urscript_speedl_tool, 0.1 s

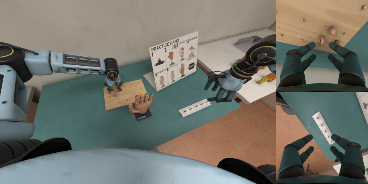R 350 366 232, 0 100 0, 14 0 99, 45, tips 19 -31 131, 19 31 131, -19 31 131, -19 -31 131. L -164 507 389, -17 95 25, -83 0 -56, 33, tips 19 25 131, 19 -24 131, -19 -24 131, -19 25 131. Base. Camera 567, 0 83 55, 100 0 0

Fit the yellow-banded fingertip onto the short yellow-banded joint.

speedl(in_tool([0.000, 0.000, 0.000, 0.00, 0.00, 0.00]), a=5) # right
rq_move(151) # right
set_thumb([0.000, 0.000, 0.000]) # right
set_index([0.000, 0.000, 0.000]) # right
set_middle([0.000, 0.000, 0.000]) # right
set_ring([0.000, 0.000, 0.000]) # right
speedl(in_tool([0.008, 0.003, 0.039, 0.00, 0.00, 0.00]), a=5) # left
rq_move(180) # left
set_thumb([0.000, 0.000, 0.000]) # left
set_index([0.000, 0.000, 0.000]) # left
set_middle([0.000, 0.000, 0.000]) # left
set_ring([0.000, 0.000, 0.000]) # left
set_base([0.000, 0.000, 0.00])
